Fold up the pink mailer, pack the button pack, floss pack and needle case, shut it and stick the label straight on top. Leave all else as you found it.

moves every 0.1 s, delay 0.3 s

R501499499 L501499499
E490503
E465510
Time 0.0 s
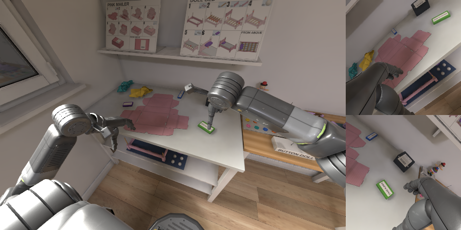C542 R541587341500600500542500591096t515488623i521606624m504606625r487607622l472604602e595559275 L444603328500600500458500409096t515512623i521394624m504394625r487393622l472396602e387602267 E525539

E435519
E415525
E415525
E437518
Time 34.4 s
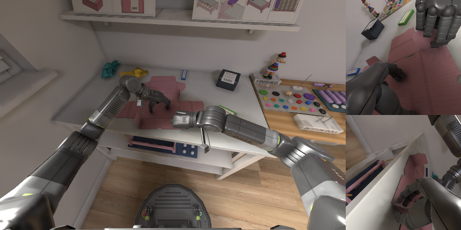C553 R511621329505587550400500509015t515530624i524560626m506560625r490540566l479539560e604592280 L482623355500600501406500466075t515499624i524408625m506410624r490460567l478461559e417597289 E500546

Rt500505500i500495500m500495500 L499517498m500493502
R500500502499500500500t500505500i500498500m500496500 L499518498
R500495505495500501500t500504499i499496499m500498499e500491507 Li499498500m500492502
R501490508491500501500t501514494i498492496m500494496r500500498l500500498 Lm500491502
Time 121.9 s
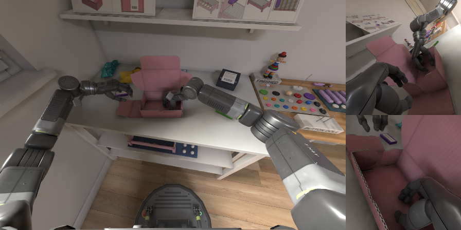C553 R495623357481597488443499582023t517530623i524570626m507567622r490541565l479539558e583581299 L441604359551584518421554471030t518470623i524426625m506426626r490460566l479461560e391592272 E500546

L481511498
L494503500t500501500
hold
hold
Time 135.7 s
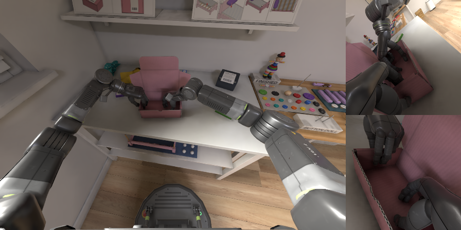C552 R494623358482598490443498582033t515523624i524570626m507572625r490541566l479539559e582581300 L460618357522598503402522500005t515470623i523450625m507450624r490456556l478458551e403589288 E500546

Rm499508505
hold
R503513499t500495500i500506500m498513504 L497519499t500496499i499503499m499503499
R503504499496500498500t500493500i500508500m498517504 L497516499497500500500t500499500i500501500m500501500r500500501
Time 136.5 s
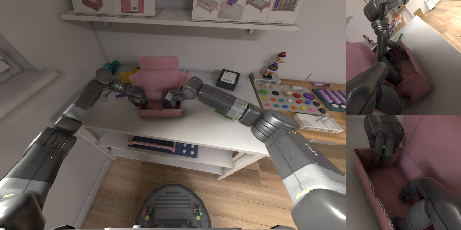C553 R495622357483598489443499582044t515518624i524576626m506576627r490541566l479539559e583581300 L460617357521598504402521501007t515471623i524449626m507449625r490456556l478458551e403588288 E500546

R500469498501500500500m502489497e503483504 L501493498499500499500t500508501i500487501m500489500r500502503l500501501
R502459497501501499500m502490498 L501483498t500513501i500484500m500482500r500505505l501502505
R508456495500502498500 L500472498500499500500t500515501i500482500m500479501r500502504l500501503
R519465491498504498500 L499466498499496501500t500510500i500486499l501501505
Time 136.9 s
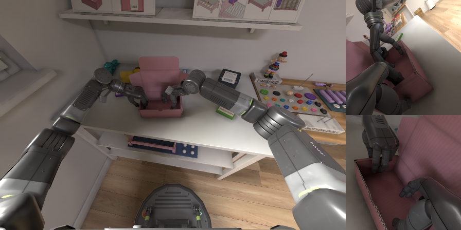C553 R495613356482598489443498582051t515516624i524578626m505585627r490541566l479539559e584577299 L460617355521598504402521500013t515474623i524446626m507446625r490456557l478458551e403588285 E500546

R534476488497506500500 L497468497497493503500t500503500r500500502l501501504
R548482487495508506500 L495478495495490504500t500498500
R556484487494508511500 L493486495494487505500t500496500r500500502l500500502
R558485487494508513500e551501465 L493490495494486505500r500500502
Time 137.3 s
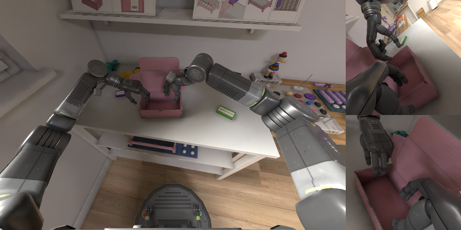C553 R500598353484598489446500584047t515516624i524578626m507578626r490541566l479539559e587569301 L460606355521598504402521497049t515488624i524425625m507424626r490459561l478460556e402585286 E500546

R558485487494507513500 L492490495495486505500r500500502l500500501e488491495
R557485487494507513500 L491491495495486505500r500500502
R550487489494506511500 L488492496495485504500
R534491492496505508500 L484495498495483503500r500500501
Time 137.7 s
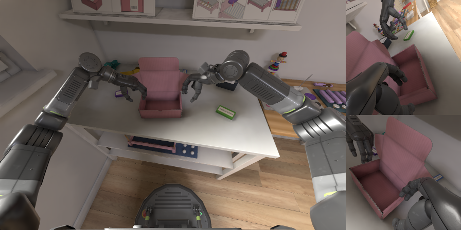C553 R522591348468594485457500590047t515516624i524578626m507578626r490541566l479539559e606569289 L456600353514599499403513478047t515485624i524423625m507423626r490459564l478461559e397582285 E500546

R518496496497503505500 L479498500497482501500
R506498498 L475502502498481500500
L473503503499480500500
L473502503499480500500
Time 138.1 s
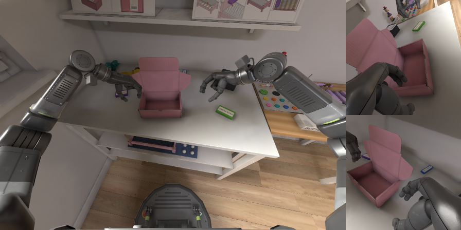C553 R539586344454587483464500593047t515516624i524578626m507578626r490541566l479539559e620568275 L450597352509599495411506455047t515485624i524423625m507423626r490459566l478461560e392579283 E500546

R500500499 L475502507499480500500
L481502514499480500500
L486503521499481500500
L488503523499481500500
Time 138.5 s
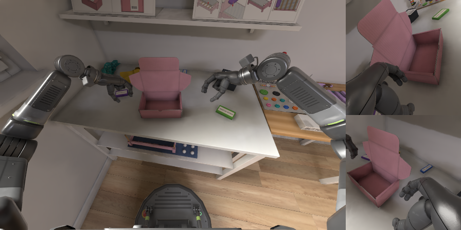C553 R540586344453586482465501594047t515516624i524578626m507578626r490541566l479539559e622568274 L440598354511599496427505432047t515485624i524423625m507423626r490460566l478461560e386578276 E500546

L487503523499480500500
L487502522500480500500
R500499499 L487502522500480500500
L487503523499480500500
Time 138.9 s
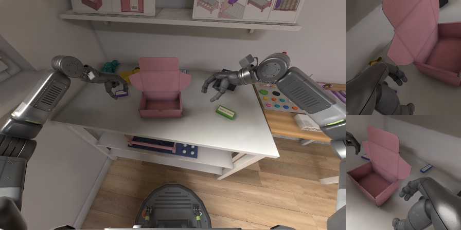C553 R540586344453586482465501594047t515516624i524578626m507578626r490541566l479539559e622568274 L433600362512599497449503414047t515485624i524423625m507423626r490460566l478461560e385578276 E500546

L488503523499480500500
L488502522500480500500
L487502522500480500500
L487502522499480500500
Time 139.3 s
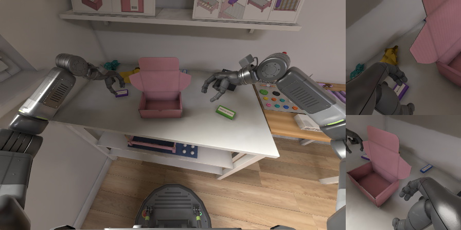C553 R540586344453586482465501594047t515516624i524578626m507578626r490541566l479539559e622568274 L428601373513599499476502403047t515485624i524423625m507423626r490460566l478461560e388578279 E500546

L488502522499480500500
L487503522499480500500
L490502518500484500500
L495500510500491500500
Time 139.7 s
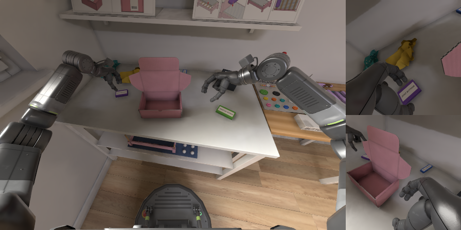C553 R540586344453586482465501593047t515516624i524578626m507578626r490541566l479539559e622568274 L423602382514599501505501400047t515485624i524423625m507423626r490460566l478461560e393577284 E500546

L499499502
hold
hold
hold
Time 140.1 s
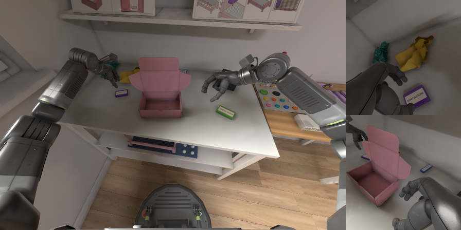C553 R540586344453586482465501593047t515516624i524578626m507578626r490541566l479539559e622568273 L419603389514599503523500403047t515485624i524423625m507423626r490460566l478461560e398575289 E500546

hold
R500499498 L499499498
R501499497 Le497497499
L499499498
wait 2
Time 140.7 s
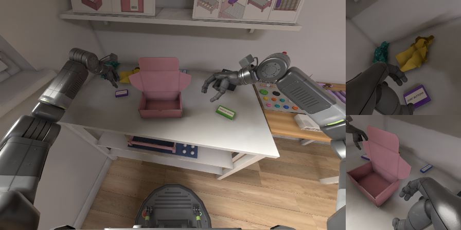C553 R540586344453586482465501593047t515516624i524578626m507578626r490541566l479539559e622568273 L419603388514599503523500403047t515485624i524423625m507423626r490460566l478461560e398576289 E500546

L501510500t500501500i500498500m500498499
L501521502t500507500i500492500m500492499
L501527503t500510500i500490500m500489500
L501526503
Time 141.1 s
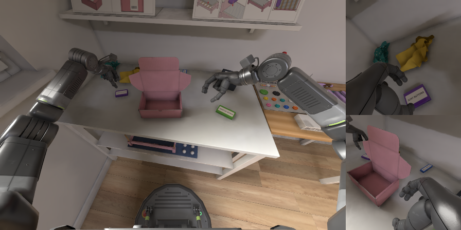C553 R541586343453586482465501594047t515516624i524578626m507578626r490541566l479539559e622568273 L419603388514599503523500403047t515485624i524423625m507423626r490460566l478461560e397575289 E500546

L500523502
R500498499 L500522501
L500519500
L501517499
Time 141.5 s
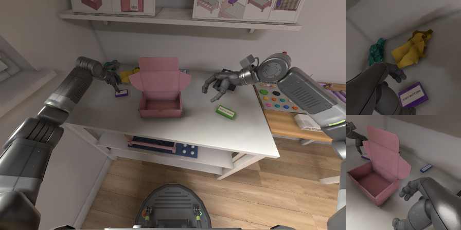C553 R540586343453586482465501594047t515516624i524578626m507578626r490541566l479539559e622568273 L419613389514599503523500403066t515493624i524413625m507412625r490460566l478461560e399578288 E500546

L500510499
hold
hold
hold
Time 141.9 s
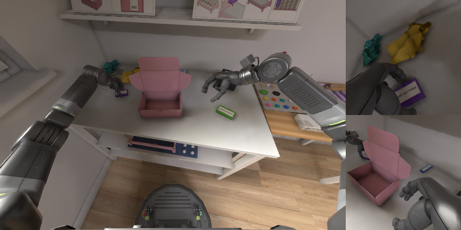C553 R540585343453586482465501593047t515516624i524578626m507578626r490541566l479539559e622568273 L420622390514599503523500403068t515495624i524412625m507411625r490460566l478461560e400582288 E500546

hold
Lt500495500i500504500m500503500
Lt500490500i500510500m500508500
Lt500488500i500512500m500512500
Lt500495500i500506500m500510500
Lt500497500i500504500m500505500
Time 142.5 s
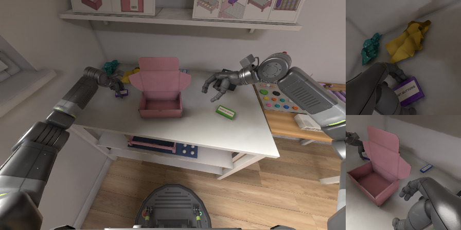C553 R540585343453586482465501593047t515516624i524578626m507578626r490541566l479539559e622568273 L419623390514599503523500403063t515492624i524415625m507413625r490460566l478461560e401582288 E500546

Lt500498500i499501500m499500500
Lt500493500i499502500m500501499r500500498l500500498
Lt500491499i499503500m500502499r500500497l501500497
Lt500491499i500505499m500504499r500500497
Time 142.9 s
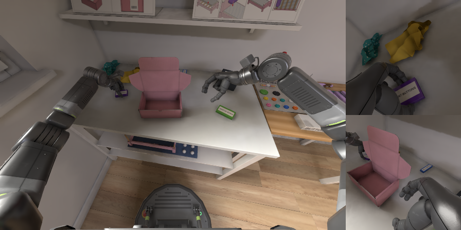C553 R540586343453586482465501593047t515516624i524578626m507578626r490541566l479539559e622568273 L419623390514599503523500403048t515486624i524423625m507423626r490460566l478461560e401582288 E500546

Li500506499m500505499r500500497l501499497
Lr500500497
Lt501492499r500500497l500500498
Lr500500497l500500498
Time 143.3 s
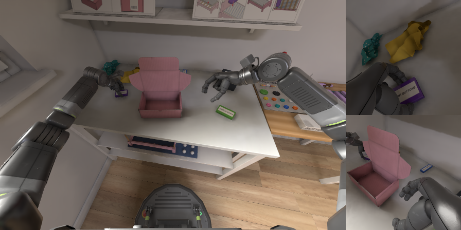C553 R540586343453586482465501593047t515516624i524578626m507578626r490541566l479539559e622568273 L419623390514599503523500403046t515484624i524423625m506422625r490460563l479461557e401582288 E500546

L499499499
L499498499r500499498l500499498
L500493499
L501484499
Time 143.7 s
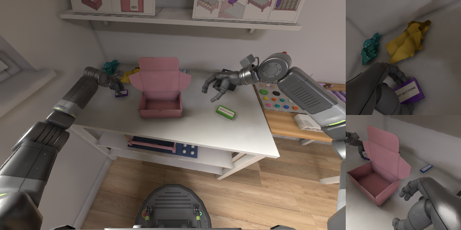C553 R540586343453586482465501593047t515516624i524578626m507578626r490541566l479539559e622568273 L419623390514599503523500403046t515484624i524424625m507423625r490460559l479460554e401582288 E500546

L500466499r499499498l500499499
L500451498
L504448492500501500500
L509456484e489485498
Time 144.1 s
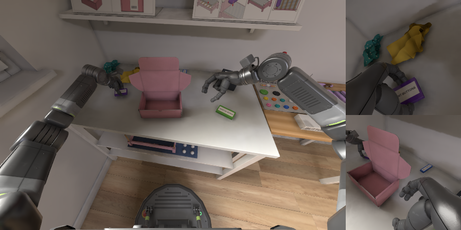C553 R540586343453586482465501593047t515516624i524578626m507578626r490541566l479539559e622568273 L419619390514599503523500403046t515484624i524424625m507423625r490459557l479459552e400581288 E500546

L516471469500502500500
R500499499 L522485456500504500500
L526494448499505500500
L526494447499504500500
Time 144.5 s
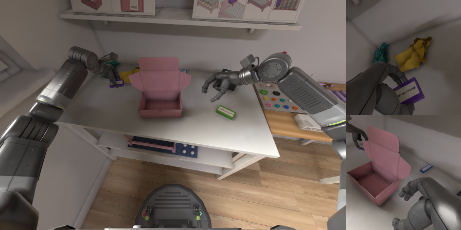C553 R540585343453586482464501593047t515516624i524578626m507578626r490541566l479539559e622568273 L422600386513599504522500403046t515484624i524424625m507423625r490458556l478458551e397575288 E500546

L527494448500504500500
L529494451500505500500
L539496467499505499500e502502501
L550498486499504499500
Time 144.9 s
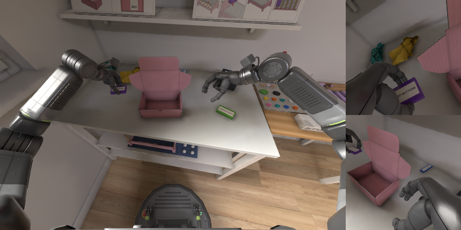C553 R541585343453586482465501593047t515516624i524578626m507578626r490541566l479539559e622568273 L433596362513599503516501401046t515484624i524424625m507423625r490458556l478458551e387578278 E500546

L558499498499504500500
L559500501499505500500
L558499502499504500500
L558499501500504499500
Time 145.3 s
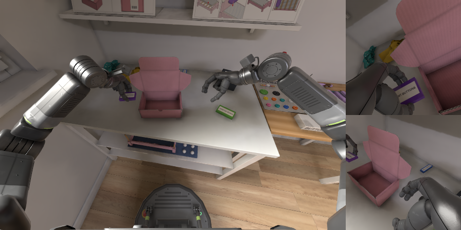C553 R541585344453586482465501593047t515516624i524578626m507578626r490541566l479539559e622568273 L450595354514599502511501401046t515484624i524424625m507423625r490458556l478458551e389579279 E500546

L558498500501504499500
L553498500500504500500e538498521
L534498500500503500500e524496513
L512499500
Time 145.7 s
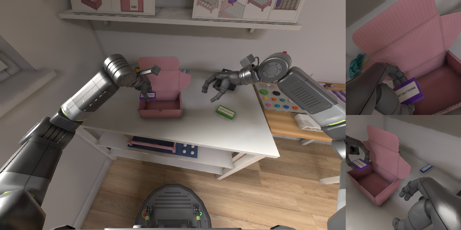C553 R540585343453586482465501593047t515516624i524578626m507578626r490541566l479539559e622568273 L477596355514599500504500400046t515484624i524424625m507423625r490458556l478458551e409581293 E500546

hold
hold
hold
hold
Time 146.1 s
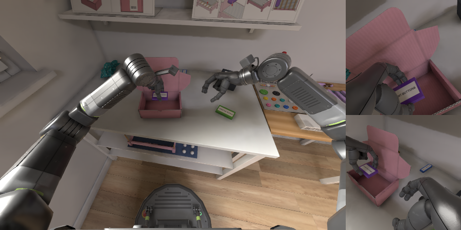C553 R540586344453586482465501594047t515516624i524578626m507578626r490541566l479539559e621568273 L486596355513599500501500400046t515484624i524424625m507423625r490458556l478458551e415580297 E500546

L499518500
L499537502
L498547502
L498542502
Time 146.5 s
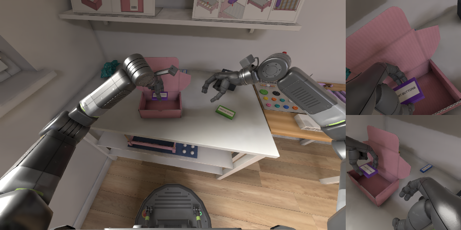C553 R540586344453586482464501593047t515516624i524578626m507578626r490541566l479539559e622568273 L486596355514599500501500400046t515484624i524424625m507423625r490458556l478458551e415581297 E500546

L499533501
L499522500
L500516499
L499515499
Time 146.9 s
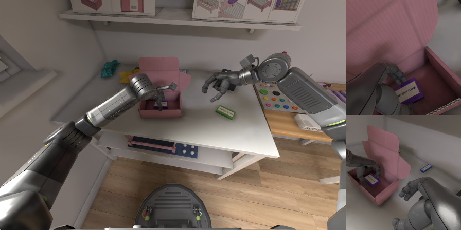C553 R540586344453586482465501594047t515516624i524578626m507578626r490541566l479539559e622568273 L485614356514599500501500400046t515484624i524424625m507423625r490458556l478458551e414589292 E500546

L500509499
hold
hold
hold
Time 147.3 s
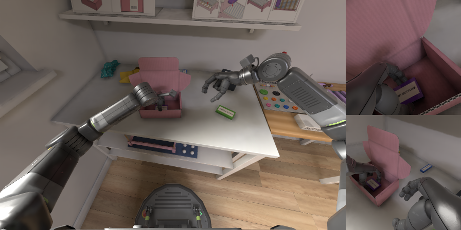C553 R540586344453586482465501593047t515516624i524578626m507578626r490541566l479539559e622568273 L485622357514599500501500400046t515484624i524424625m507423625r490458556l478458551e414593290 E500546

hold
hold
L499498499
hold
L498498500
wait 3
R507503500500507496500t500494500i500506500m500506500 Lt500496500i500502500m500502500
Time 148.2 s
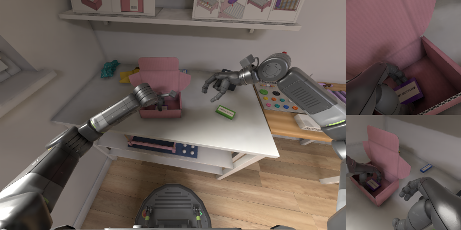C553 R540586344453586482465501593047t515516624i524578626m507578626r490541566l479539559e622568273 L485622357514599500501500400046t515484624i524424625m507423625r490458556l478458551e414593289 E500546

R515507501499513492500t500489500i500511500m500511500 Lt500501500i500501500m500501500
R519508502499517490500t500488500i500512500m500512499 L500498499i500499500m500499500
R518508502499517490500 Lt500501500i500498500m500498500
R518508502499517490500 Lt500501500i500497500m500497500
R518509502499517490500 L499499499t500502500i500497500m500497500
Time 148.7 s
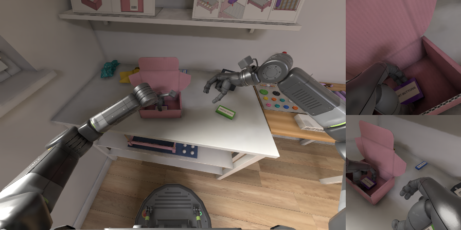C553 R544587344456589485473503596059t515510624i524584626m507584626r490541566l479539559e623567272 L485622357514599500501500400047t515485624i524423625m507423625r490458556l478458551e414593289 E500546

R518509503499517491500 L499498499t500505500i500494500m500495500r500500503l501502502
R518509502499517491500 Lr500501503l500501503
R517509502499517490500 Lm500497500r500501507l500502506
R517509503498517490500 Lr500501505
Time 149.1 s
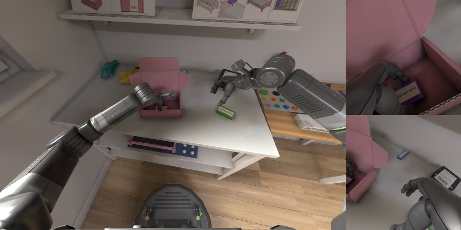C553 R552592346466594493498506600074t515503624i524591626m507591625r490541566l479539559e624565271 L485622357514599500501500400052t515487624i524420625m507420625r490458556l478458551e414593290 E500546

R517509503498517490500 Lr500500504l500500503
R518509503499517490500e494498509 L499498499r500500502l501500502
R518509502499517490500 Lr500500502
R518509503499517490500 Lr500500502
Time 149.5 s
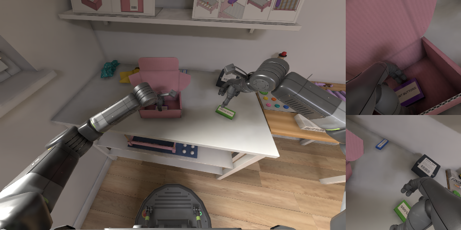C553 R560596347478598498524507597074t515503624i524591626m507591625r490541566l479539559e623565272 L485621357514599500501500400060t515491624i524416625m507416625r490459563l478461557e414593290 E500546

R517509503499517490500 Ll500500501
R516508503499516491500 L499495499e498495502
R510505501499510494500 L499477498
R503501500 L499457497
